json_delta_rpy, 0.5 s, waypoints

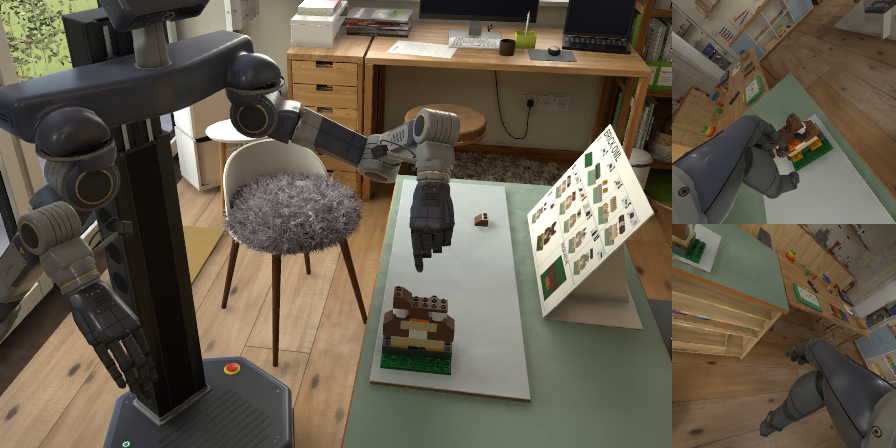R 335 -329 895, 0 0 -100, 100 1 0, 96, tips 15 -12 123, 21 106 124, 4 106 125, -13 107 122, -28 104 102. L 556 160 936, 2 1 -100, -52 86 0, 26, tips 15 -18 124, 15 -75 125, 7 -44 71, -10 -41 61, -21 -39 56. Base. Camera 1083 -692 1601, -56 65 -51, 76 65 0

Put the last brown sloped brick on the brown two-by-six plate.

{"right": {"position": {"x": 0.1, "y": 0.1, "z": 0.1}, "rotation": {"roll": 0.0, "pitch": 0.1, "yaw": 0.0}}, "left": {"position": {"x": -44.2, "y": 193.9, "z": -44.0}, "rotation": {"roll": 2.3, "pitch": -3.7, "yaw": 0.1}, "grip": 0.28, "thumb": {"thumb_x": 0.1, "thumb_y": 0.2, "thumb_z": 0.0}, "index": {"index_x": 0.0, "index_y": -0.4, "index_z": 0.0}, "middle": {"middle_x": 0.0, "middle_y": -0.1, "middle_z": 2.3}, "ring": {"ring_x": 0.0, "ring_y": 1.1, "ring_z": 3.8}, "little": {"little_x": 0.1, "little_y": 0.3, "little_z": 3.1}}, "base": {"forward": 0.1, "left": -0.1, "turn_left": 0.0}}
